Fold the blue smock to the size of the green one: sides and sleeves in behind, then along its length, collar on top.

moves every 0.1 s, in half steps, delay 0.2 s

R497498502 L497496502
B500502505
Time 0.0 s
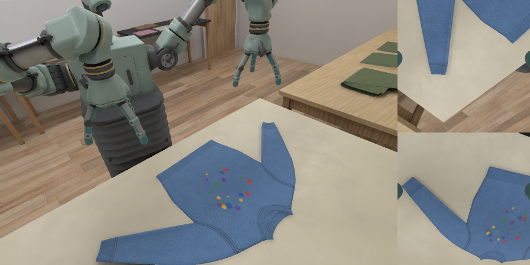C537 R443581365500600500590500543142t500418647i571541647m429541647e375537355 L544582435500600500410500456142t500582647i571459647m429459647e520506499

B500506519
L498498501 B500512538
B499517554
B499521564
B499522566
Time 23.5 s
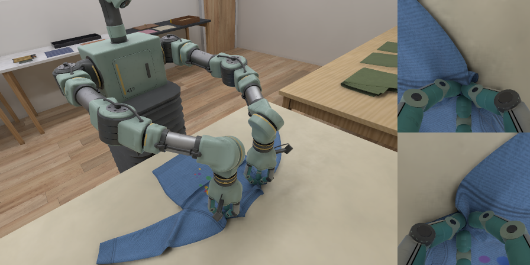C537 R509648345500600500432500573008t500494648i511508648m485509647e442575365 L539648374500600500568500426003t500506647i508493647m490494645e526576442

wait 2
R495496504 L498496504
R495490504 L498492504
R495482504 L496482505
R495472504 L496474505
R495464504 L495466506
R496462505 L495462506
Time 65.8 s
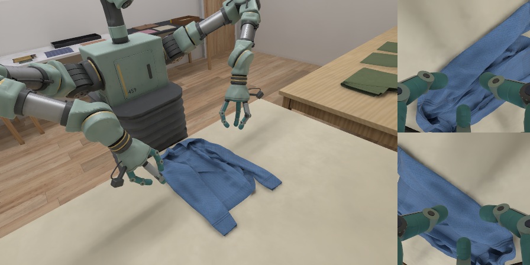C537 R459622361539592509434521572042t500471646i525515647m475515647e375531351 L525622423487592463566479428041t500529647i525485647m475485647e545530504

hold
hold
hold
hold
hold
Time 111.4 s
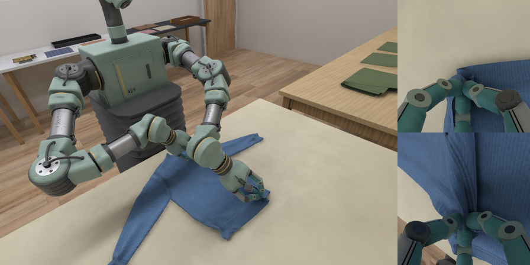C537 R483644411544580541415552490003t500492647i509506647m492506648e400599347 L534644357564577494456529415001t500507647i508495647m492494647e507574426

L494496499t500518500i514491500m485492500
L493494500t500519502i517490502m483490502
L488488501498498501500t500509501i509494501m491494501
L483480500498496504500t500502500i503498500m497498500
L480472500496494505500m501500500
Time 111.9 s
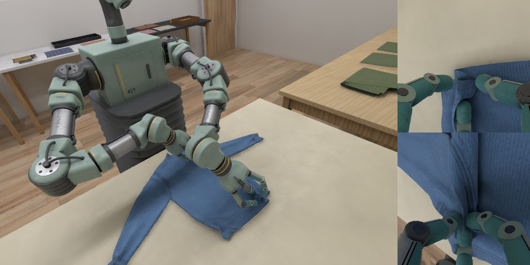C537 R483644411544580541415552490003t500492647i509506647m492506648e400599347 L533644356564577494456529415035t500526647i522487647m478488646e506575426

L480466502496494508500i499501500
L485460506489488513500t500499500
L491456511483480517500
L496450515476474522500
L497446520474470526500
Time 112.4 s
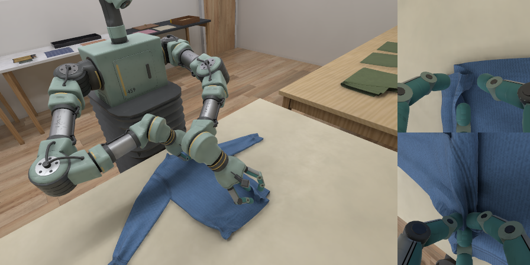C537 R483644411544580541415552490003t500492647i509506647m492506648e400599347 L529638356560579494459525412036t500526646i522487646m478487646e506571426

L500438524474470526500
L500438524476470525500
L502452520481478518500
L502470513
hold
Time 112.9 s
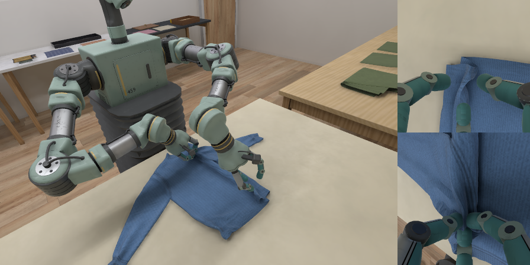C537 R483644411544580541415552490003t500492647i509506647m492506648e400599347 L529628359549587491475504403035t500526647i522487647m478487646e514562431

hold
hold
hold
L501496509498498501500
L505494514498494504500
L512492523496486505500e511488512
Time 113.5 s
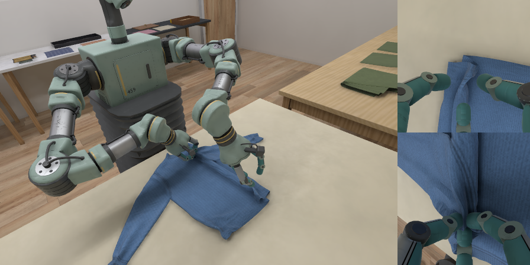C537 R483644411544580541415552490003t500492647i509506647m492506648e400599347 L529626360546588490478500402035t500526647i522487647m478487646e517560434

L518488536494478509500
L526486550492468513500
L532486561488460518500
L537484569488456521500
L537486572486454522500
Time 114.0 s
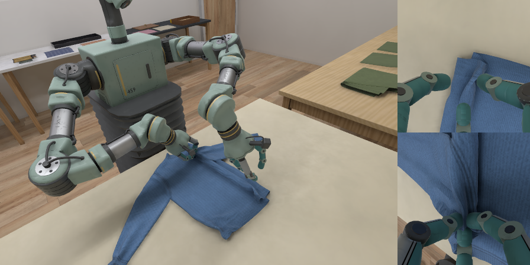C537 R483644411544580541415552490003t500492647i509506647m492506648e400599348 L532625365542590492490496401035t500526647i522487647m478487646e520557437

L535488573488452521500
L533488573488452521500
L531490571488452521500
L530492572486452522500
L529494571486452522500
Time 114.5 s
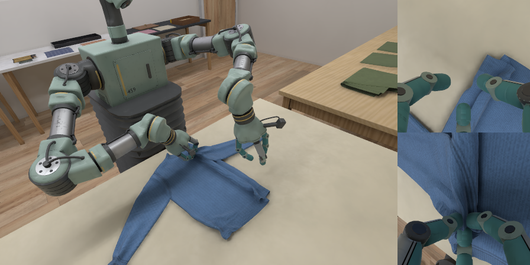C537 R483644411544580541415552490003t500492647i509506647m492506648e400599348 L539623378531595496522488403035t500526647i522487647m478487646e531553448

L526494570486452522500
L525496569488452521500
L522496568488452521500e535492569
L519498568490450517500
L517498564492450516500
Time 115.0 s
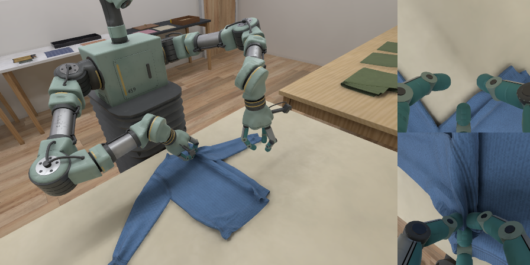C537 R483644411544580541415552490003t500492647i509506647m492506648e400599348 L544623391518598495553486417035t500526647i522487647m478487646e540551462

L514500564495448511500
L514504564497448510500
L513508562499446508500
L511510563500446507500
L510514562500446507500
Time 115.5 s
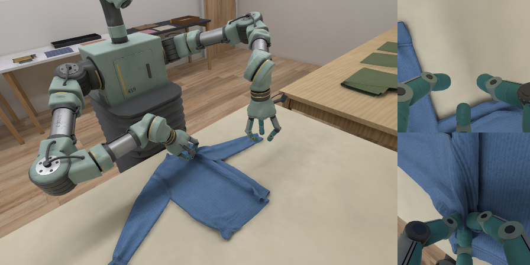C537 R483644411544580541415552490003t500492647i509506647m492506648e399599348 L547623403511599495579488440035t500526647i522487647m478487646e545548474

L508518563499446506500
L507520561499446506500
L507524561499446506500
L507526561500448507500e508500536
L504528561500448507500
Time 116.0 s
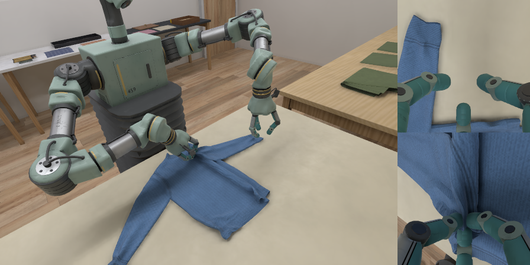C537 R483644411544580541415552490003t500492647i509506647m492506648e400599348 L549627415508600498596492472035t500526647i522487647m478487646e548547483

L503530559500446507500
L500532559499446506500
L499536557499446506500e513528542
L498536556499448506500e514536547
L497534551499454506500
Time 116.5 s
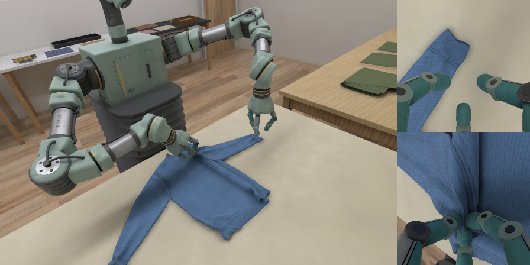C537 R483644411544580541415552490003t500492647i509506647m492506648e400599348 L551633427504600500600496508035t500526647i522487647m478487646e550548492

L496528542499460506500
L496522532500470503500
L495514521500480503500
hold
hold
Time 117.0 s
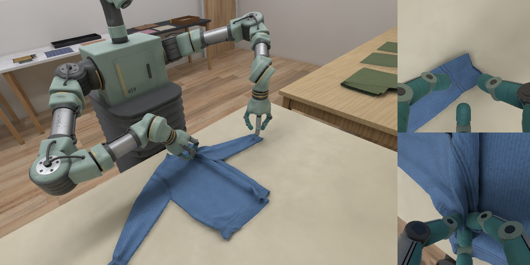C537 R483644412544580541415552490003t500492647i509506647m492506648e400599347 L550639435500600500594500535035t500526647i522487647m478487646e552553500

L498498504500498500500
hold
L498498501
hold
L497498500
L494502495
L490506493500498500500
L485516486500496500500
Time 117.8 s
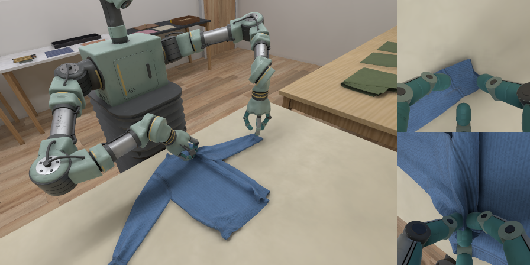C537 R483644412544580541415552490003t500492647i509506647m492506648e400599347 L550640436500600500592500538035t500526647i522487647m478487646e552553501

L484524484500494500500
L485530486
L491534491500496500500
L495530496
L497526500
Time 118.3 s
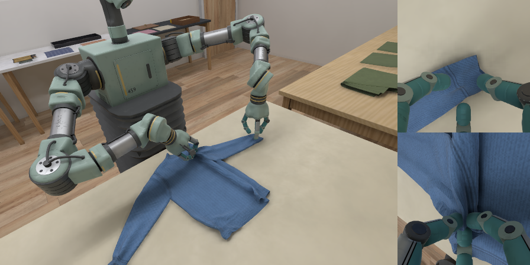C537 R483644411544580541415552490003t500492647i509506647m492506648e400599347 L548644434500600500592500540035t500526647i522487647m478487646e552555498

hold
hold
hold
hold
Lt500495500i496502500m504503500
